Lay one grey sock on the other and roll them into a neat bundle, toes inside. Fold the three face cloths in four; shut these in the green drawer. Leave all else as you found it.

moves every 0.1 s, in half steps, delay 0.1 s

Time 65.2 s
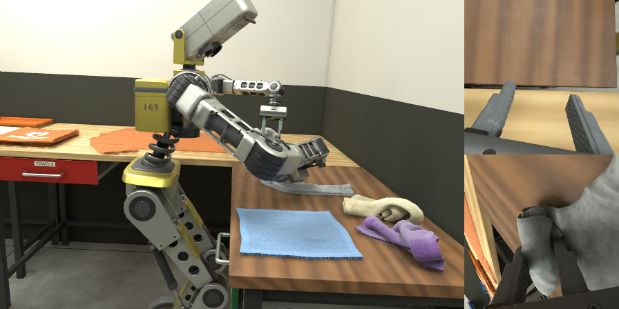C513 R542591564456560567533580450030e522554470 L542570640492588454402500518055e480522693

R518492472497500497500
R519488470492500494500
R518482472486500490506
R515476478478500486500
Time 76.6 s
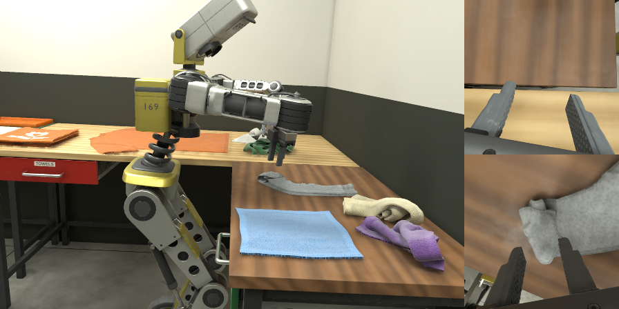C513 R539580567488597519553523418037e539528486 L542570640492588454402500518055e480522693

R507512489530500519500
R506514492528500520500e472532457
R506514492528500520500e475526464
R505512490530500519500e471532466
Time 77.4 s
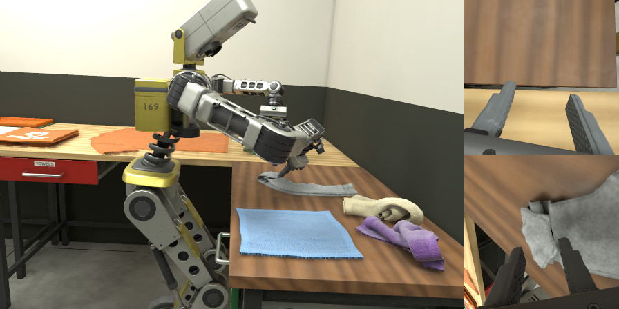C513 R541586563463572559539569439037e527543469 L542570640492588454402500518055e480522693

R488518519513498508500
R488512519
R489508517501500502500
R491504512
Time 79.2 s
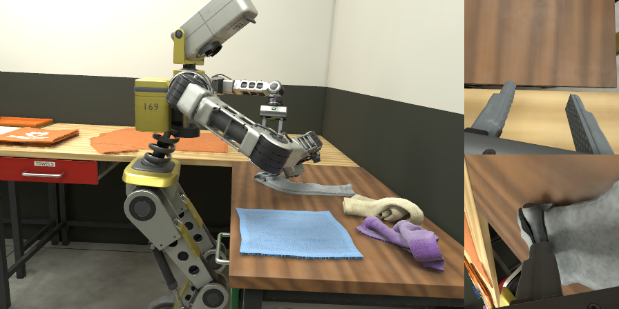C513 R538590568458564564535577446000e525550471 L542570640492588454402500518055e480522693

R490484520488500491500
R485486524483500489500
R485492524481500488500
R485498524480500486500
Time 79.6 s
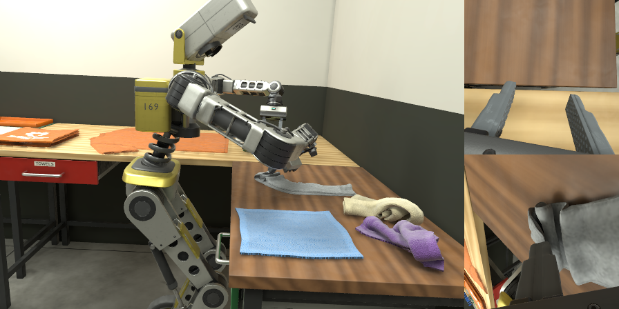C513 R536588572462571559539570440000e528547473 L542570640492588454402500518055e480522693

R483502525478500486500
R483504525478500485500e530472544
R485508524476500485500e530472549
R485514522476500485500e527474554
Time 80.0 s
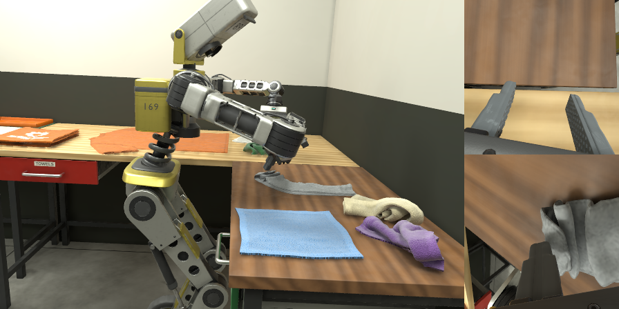C513 R533588577470584546546555430000e535541481 L542570640492588454402500518055e480522693

R486516522475500483500
R488518521474500481500
R488518521472500482500
R488516519472500482500
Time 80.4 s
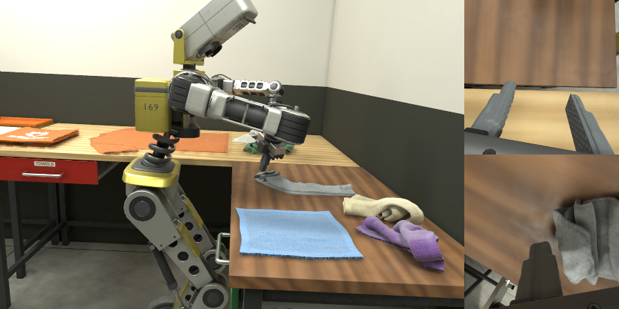C513 R530591582482594529551534421000e540536494 L542570640492588454402500518055e480522693

R488510519473500484510
R490496514478500486507
R493482509484500491507
R497472503489500493500
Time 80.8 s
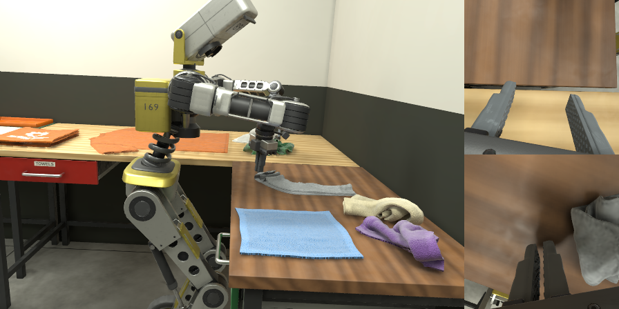C513 R527593586494599510554512417004e543531510 L542570640492588454402500518055e480522693

R500466500492500494510
R502464495494500496500
R506466492495500498508
R509466488495500498500
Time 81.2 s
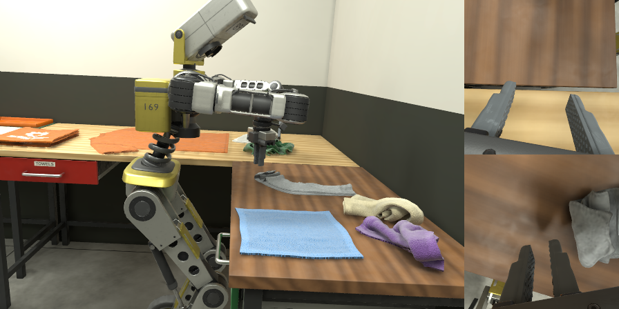C513 R527586586498600503554503416018e543526514 L542570640492588454402500518055e480522693

R507470489495500498500
R504482492
R501494497
hold
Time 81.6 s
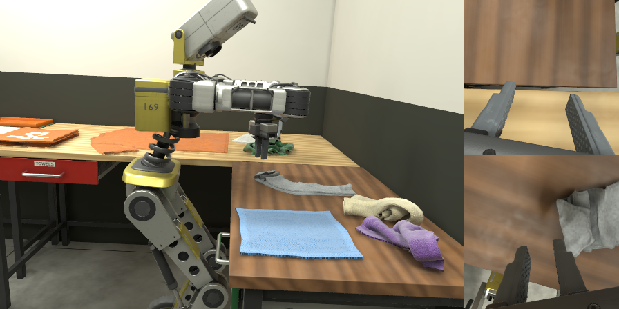C513 R528580584500600500554500416026e543522513 L542570640492588454402500518055e480522693

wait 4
R498502501
hold
hold
hold
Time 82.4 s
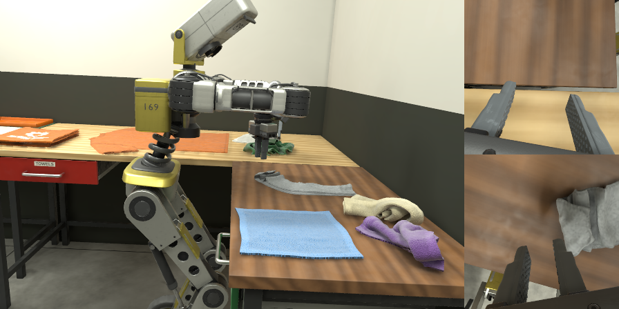C513 R528580584500600500554500416026e543522514 L542570640492588454402500518055e480522693

R510496486513500508500
R518494472527500516497
R522494467530500519500
R521494469528500520500
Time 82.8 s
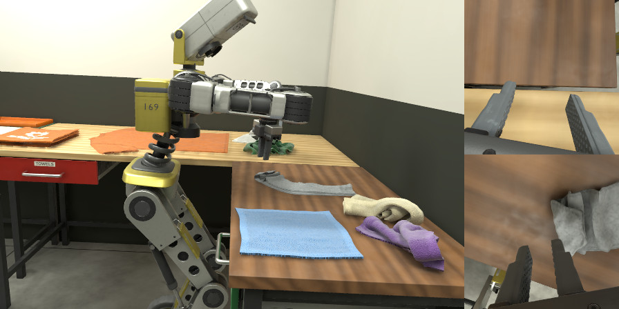C513 R531579580492599513554515417023e543525504 L542570640492588454402500518055e480522693

R519496470528500520500e479528416
R519498470529500517500e474526420
R517504475529500517500
R514512480528500520500
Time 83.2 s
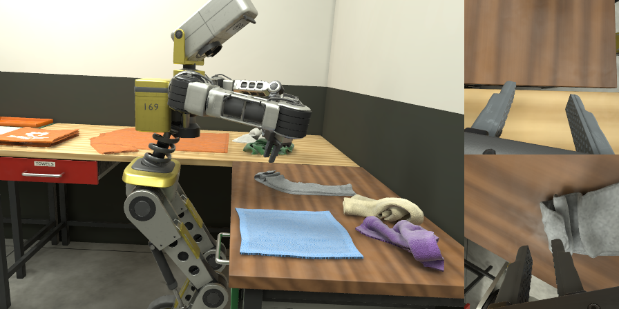C513 R535578574478592534550540423023e539531486 L542570640492588454402500518055e480522693

R513518483528500520500
R511518483529500517500
R506522492524502515500
R499526503519500512500
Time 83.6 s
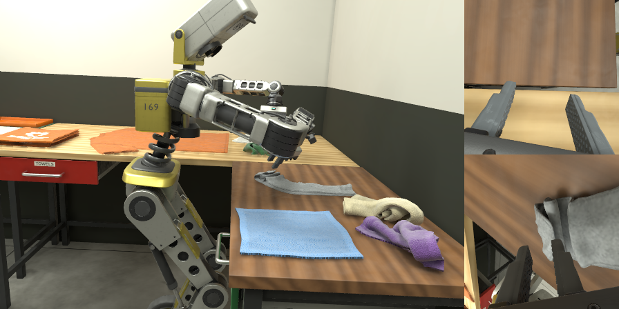C513 R538582570466578552543562435023e531540474 L542570640492588454402500518055e480522693

R492528513512500509500
R488526519506500504500
R486522520
R489518517
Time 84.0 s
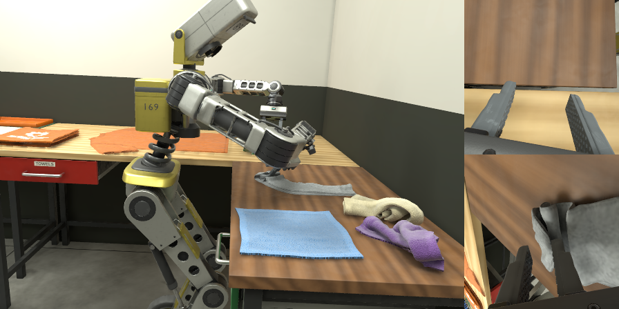C513 R536588573462572558539570440023e529547474 L542570640492588454402500518055e480522693

R494510508
hold
R500500500
R500500500500500500487
hold
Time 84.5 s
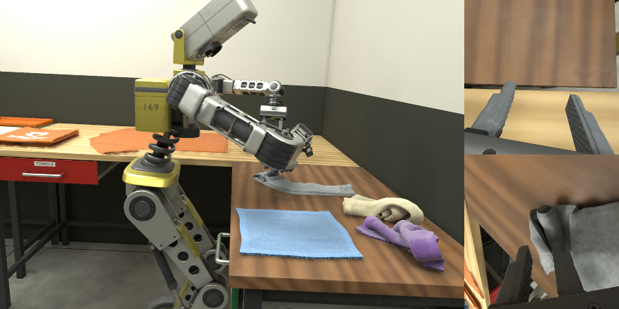C513 R535590575462572558539570440023e529548475 L542570640492588454402500518055e480522693

hold
hold
R500500500500500500491
R502502499
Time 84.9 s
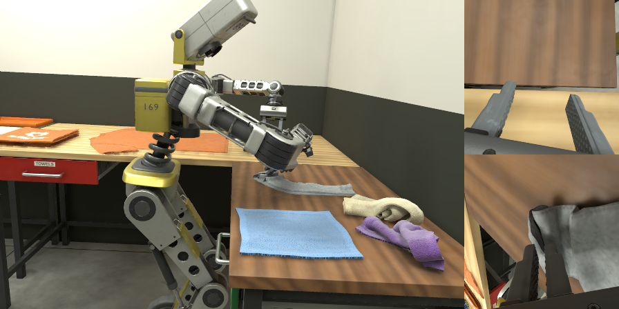C513 R535590575462572558539570440009e529548475 L542570640492588454402500518055e480522693

R501502497
hold
hold
hold
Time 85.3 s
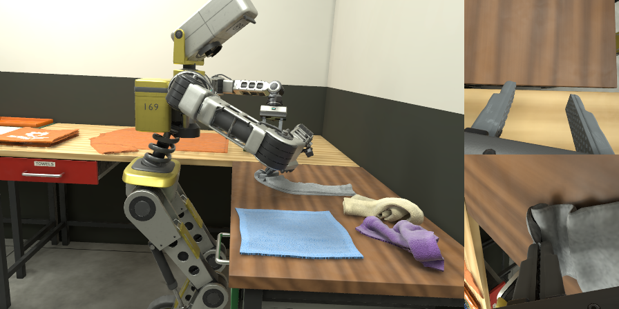C513 R535590574462572558539570440001e529549475 L542570640492588454402500518055e480522693

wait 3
R499492504489500493500
R496482508478500486500
R491480512475500483500
R489484512475500483500
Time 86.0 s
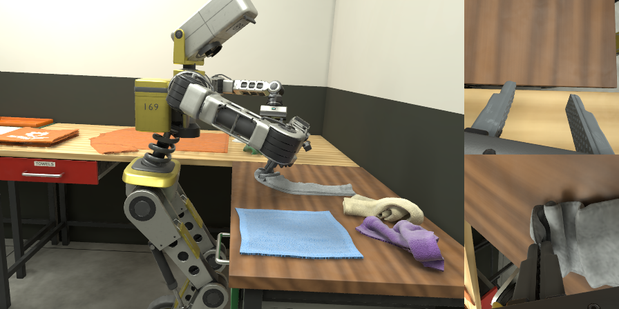C513 R534588576467580551544560433001e531545477 L542570640492588454402500518055e480522693

R490488514475500483500
R489490517475500483500e530458549
R485494518476500485500
R487498517478500485500
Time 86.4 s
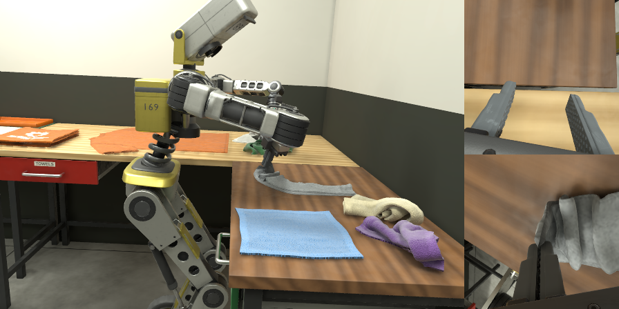C513 R532585579478591534550541423001e538537486 L542570640492588454402500518055e480522693

R493500511486500490500
hold
hold
hold
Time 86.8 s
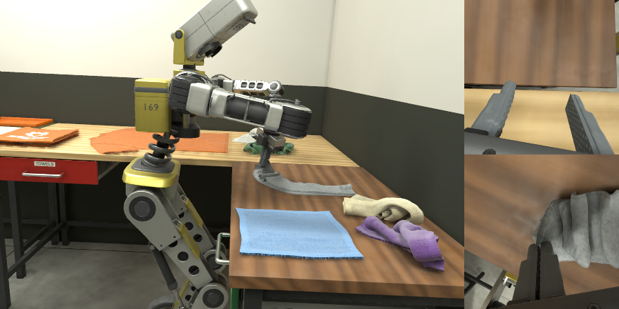C513 R530585581484595526552531420001e541533494 L542570640492588454402500518055e480522693

hold
R494506508490500495500
R489510517481500488500
R488512519478500485500
R489514517478500485500
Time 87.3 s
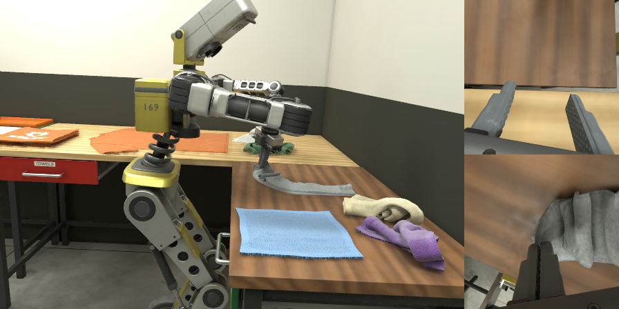C513 R529586582488597519553523418001e542531500 L542570640492588454402500518055e480522693

R488516515478500486500
R488516515479500488500
R491516516480500486500
R489516517480500486500
